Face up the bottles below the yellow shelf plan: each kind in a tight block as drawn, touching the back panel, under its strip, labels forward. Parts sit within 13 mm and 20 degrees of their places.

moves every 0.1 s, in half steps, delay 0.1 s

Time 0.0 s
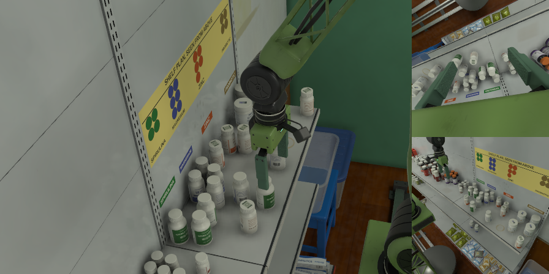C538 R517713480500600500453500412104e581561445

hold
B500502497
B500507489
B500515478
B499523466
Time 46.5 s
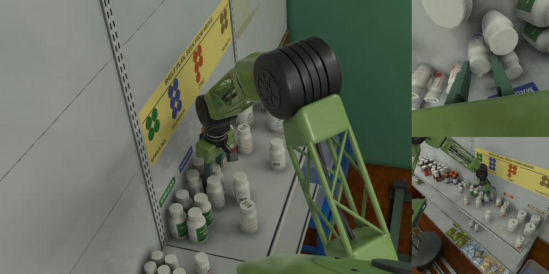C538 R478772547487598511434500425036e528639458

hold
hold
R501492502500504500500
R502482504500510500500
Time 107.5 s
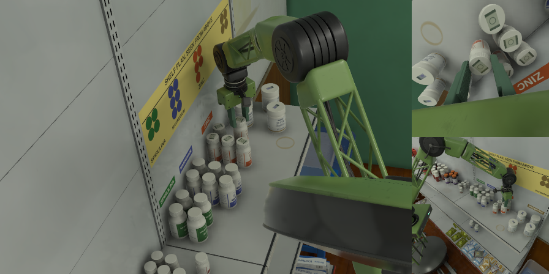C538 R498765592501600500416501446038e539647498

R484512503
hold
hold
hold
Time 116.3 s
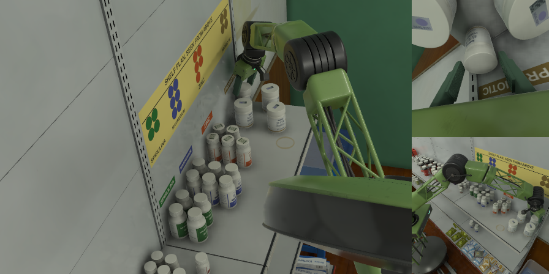C538 R504770653474594523433500426067e548676531

R498472477500514500500
R498482451500530500500
R498492426500544500500
R497498414500552500500
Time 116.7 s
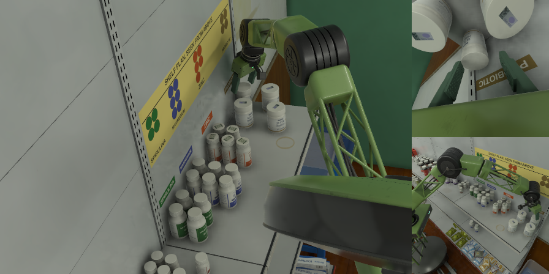C538 R504765645478594526422500437070e547669525

R498500418500552500500
R498500437499540498500
R497500460499524498500
R499502483499512498500
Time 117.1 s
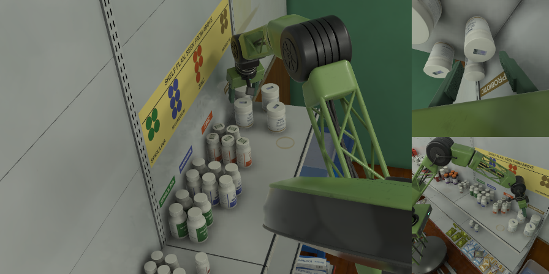C538 R504765630488594533406500466070e544656511

hold
hold
R500500500
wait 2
R501514502
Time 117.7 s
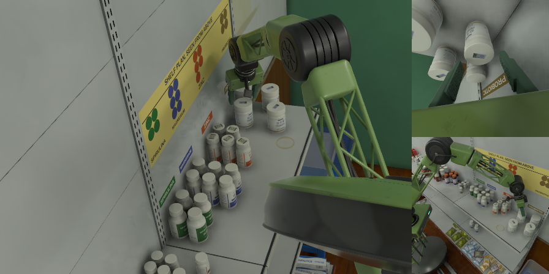C538 R504765628490594533405500469070e544655509

R501526502
R501532502
R502528499
R500520500
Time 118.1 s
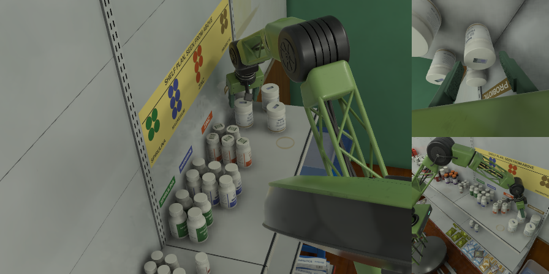C538 R504770629490594533405500469070e543656511

R500512500
hold
hold
R500500500500500500483
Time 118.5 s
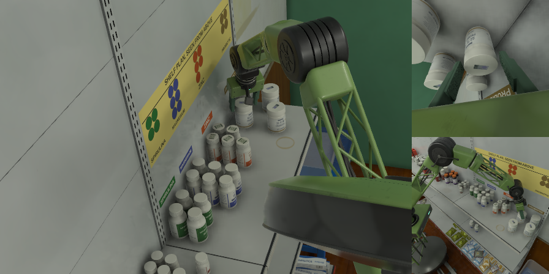C538 R504773628490594533405500469070e543657512

hold
hold
hold
hold
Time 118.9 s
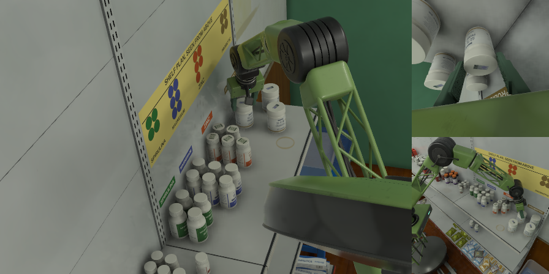C538 R504773628490594533405500469060e543657512

R500500500500500500492
hold
hold
R496482506501492502500
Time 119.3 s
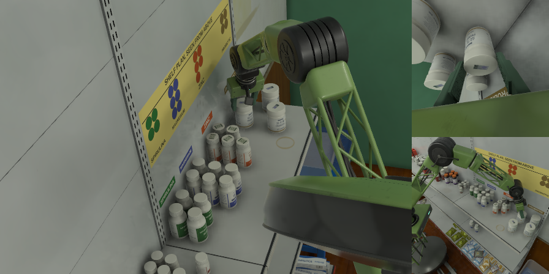C538 R504773628490594533405501469059e543657512

R490466513501482502500
R484464523500470500500
R479474531500462500500
R484490527500466500500
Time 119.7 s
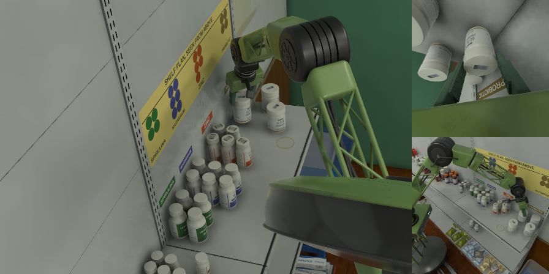C538 R502767631485594531410500457059e544657513

R490496517501476502500
R493502510500488500500
R498502505500496500500
hold
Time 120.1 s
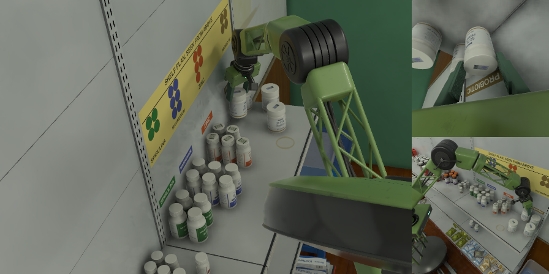C538 R499766635480594528419500441059e544661516

hold
hold
hold
hold
R500510500
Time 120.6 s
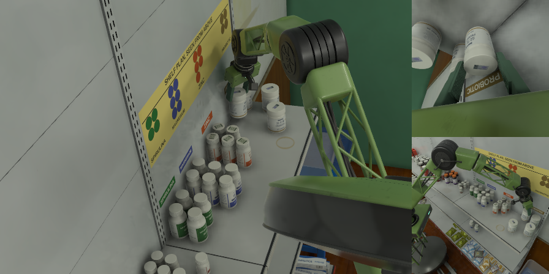C538 R499766635480594528420500441059e544661517

R500520500
R497524503
R497520503
R497516503
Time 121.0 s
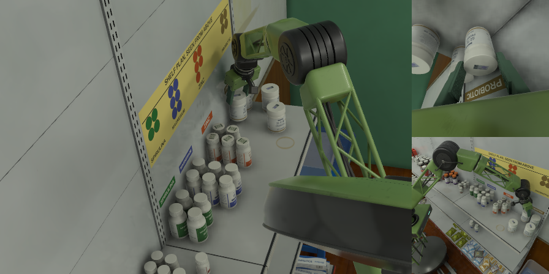C538 R499770636480594528420500441059e544662518

R499512503
R498506501
R498504501500500500510
R500500500500500500506
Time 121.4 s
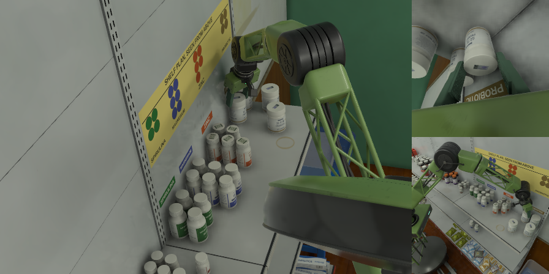C538 R498772636480594528420500441059e543664519

hold
R500500500
hold
hold
hold
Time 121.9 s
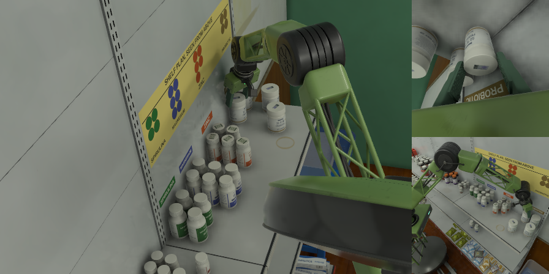C538 R498772636480594528420500441064e543664519

hold
R500486500
R500472500
R505464502500498500500
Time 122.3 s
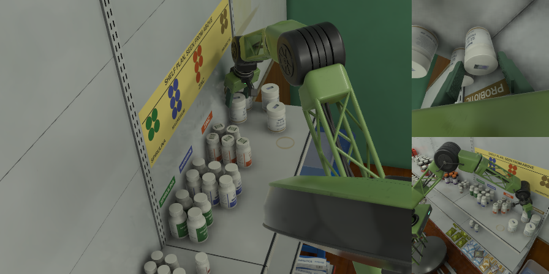C538 R499772636480594527420500441065e543663519

R514468507500492500500
R534482513500482500500
R555492519500470500506
R574500528501460502500
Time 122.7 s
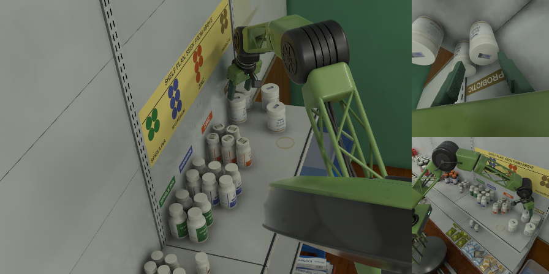C538 R502765638478594526424501435065e546662518

R588502531501456502500
R586500530500458500500
R570500525500462500500
R548500518500472500500
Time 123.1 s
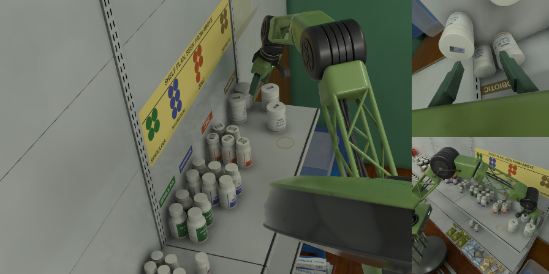C538 R519765644471594519447500415071e557666525

R531500510500482500500
R513502505
R505500502
hold
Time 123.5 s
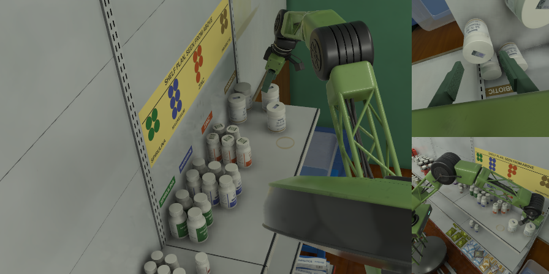C538 R527765646468594514460500408071e562669529

hold
hold
R500512500
R503526501
R503532501
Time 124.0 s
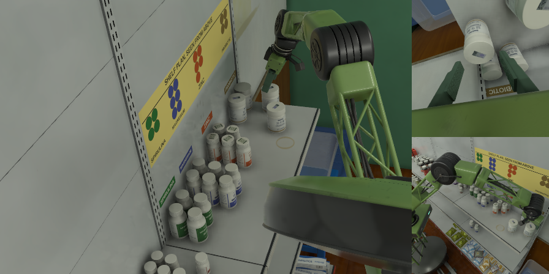C538 R527766646469594514460500409071e562670529

R500528500
R499520498
R500512500
hold
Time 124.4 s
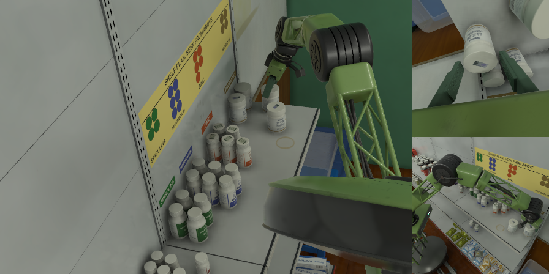C538 R527772647469594514460500409071e562671530

R500500500500500500482
hold
hold
hold
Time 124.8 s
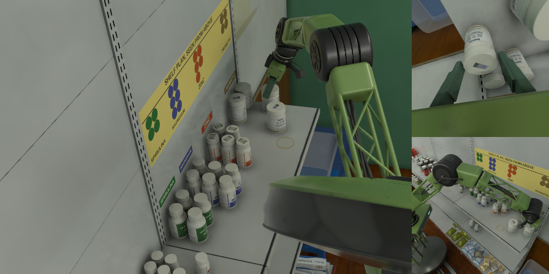C538 R527772646469594514460500409060e562671531

hold
hold
R494490501500500500492
R485480500
R471470500
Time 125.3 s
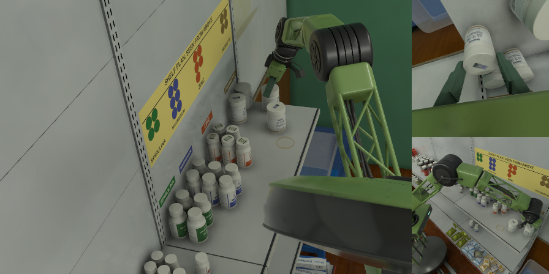C538 R526771647469594514460500409059e561671530

R467466499
R471476500
R480490500
R489500500
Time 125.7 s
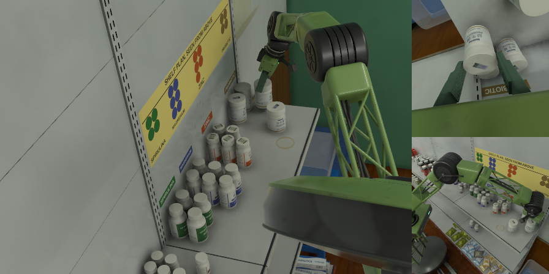C538 R521766646469594514460501409059e559670529

R496502500
hold
R500500500
hold
